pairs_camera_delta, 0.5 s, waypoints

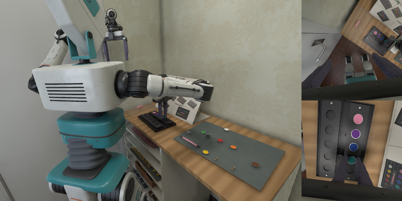R 86 109 987, 6 94 33, 87 -22 45, 25. L -224 -276 960, 7 94 33, 97 2 -25, 128. Base. Camera 480, -7 -94 -33

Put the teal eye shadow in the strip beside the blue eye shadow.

R: position x=+1 y=+6 z=+2 rotation rx=+0.1 ry=+0.0 rz=+0.0 grip=+15 | L: position x=+0 y=+0 z=+0 | base forward=+0 left=+0 turn_left=+0.0
